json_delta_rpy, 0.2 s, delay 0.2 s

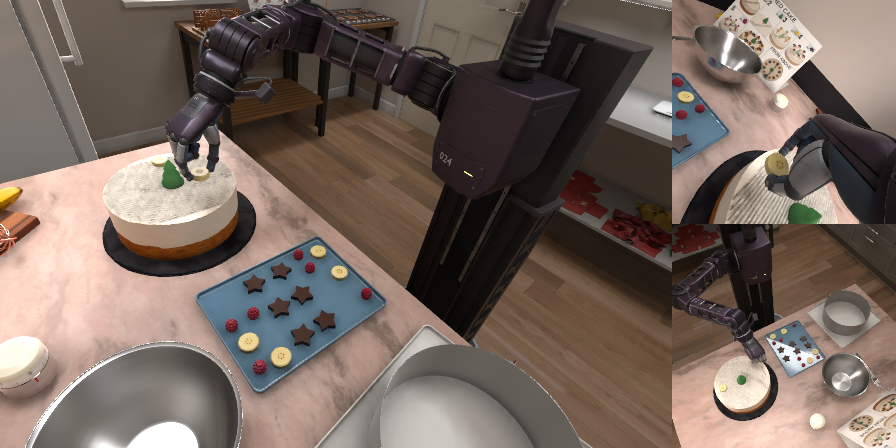R 591 -159 180, 3 2 -100, 95 31 3, 15, tips 13 20 104, 13 59 105, 5 37 59, -8 34 53, -18 33 48. Base. Camera 705 366 527, -47 -59 -66, -83 54 11

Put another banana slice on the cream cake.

{"arm": {"position": {"x": 32.1, "y": -41.6, "z": 0.6}, "rotation": {"roll": 0.0, "pitch": 0.0, "yaw": -6.3}, "grip": 0.15}}
